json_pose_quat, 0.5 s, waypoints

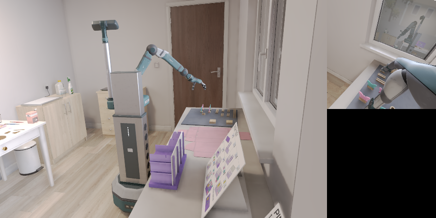R 381 -528 236, 41 -5 -91, 3 -100 7, 96, tips 15 -12 123, 21 102 125, 4 104 125. Base. Camera -1786 -803 669, 92 27 -28, 27 -96 -5
{"arm": {"position": [0.381, -0.528, 0.236], "rotation": [0.031, 0.977, 0.023, 0.209], "gripper": 0.096, "thumb": [0.015, -0.012, 0.123], "index": [0.021, 0.102, 0.125], "middle": [0.004, 0.104, 0.125]}, "base": [0.000, 0.000, 0.000]}

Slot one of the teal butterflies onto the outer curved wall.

{"arm": {"position": [0.367, -0.538, 0.192], "rotation": [0.033, 0.979, 0.021, 0.200], "gripper": 0.071, "thumb": [0.015, 0.006, 0.124], "index": [0.021, 0.092, 0.125], "middle": [0.004, 0.089, 0.125]}, "base": [0.000, 0.000, 0.001]}
